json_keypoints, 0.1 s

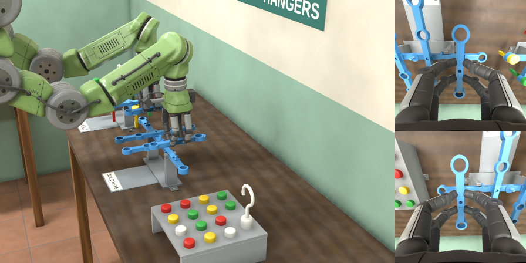R 486 -152 990, 1 0 -100, 0 100 0, 6, tips 18 -10 144, 18 12 145, -18 12 145, -18 -10 145. L 486 108 991, 1 0 -100, 0 100 0, 6, tips 18 10 144, 18 -12 145, -18 -12 145, -18 10 145. Base. Camera 65 -1334 1584, 34 84 -41, 93 -38 0
{"right": {"points": [485.3, -152.1, 1110.2, 486.3, -165.2, 990.2, 486.3, -138.9, 990.3], "thumb": [18.1, -10.4, 144.2], "index": [18.4, 11.9, 145.1], "middle": [-18.4, 12.0, 145.0], "ring": [-18.4, -10.4, 144.8]}, "left": {"points": [485.4, 108.0, 1110.5, 486.3, 121.0, 990.5, 486.2, 94.7, 990.5], "thumb": [18.0, 10.2, 144.2], "index": [18.4, -12.0, 145.3], "middle": [-18.4, -12.0, 145.4], "ring": [-18.4, 10.3, 144.7]}, "base": [0.0, 0.0, 0.000]}

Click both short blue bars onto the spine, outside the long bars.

{"right": {"points": [490.9, -151.9, 1107.8, 491.4, -161.8, 987.8, 491.5, -141.8, 987.8], "thumb": [18.3, 28.1, 113.7], "index": [18.4, -41.3, 92.5], "middle": [-18.4, -41.4, 92.6], "ring": [-18.4, 41.7, 93.2]}, "left": {"points": [491.3, 108.3, 1108.3, 491.7, 118.1, 988.3, 491.7, 98.1, 988.4], "thumb": [17.8, -27.9, 115.1], "index": [18.4, 41.2, 92.2], "middle": [-18.4, 41.9, 92.1], "ring": [-18.4, -41.6, 94.7]}, "base": [-14.0, -0.1, 0.001]}
